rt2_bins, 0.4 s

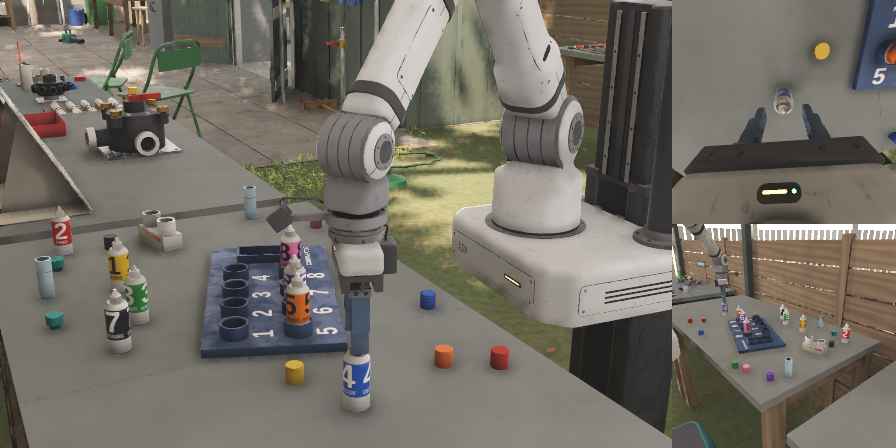R 508 306 940, -1 0 -100, -26 -97 0, 52. Base. Camera 857 1158 1383, -34 -89 -32, -93 36 -1

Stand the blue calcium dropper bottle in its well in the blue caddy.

0 129 129 96 128 128 128 191 128 128 128
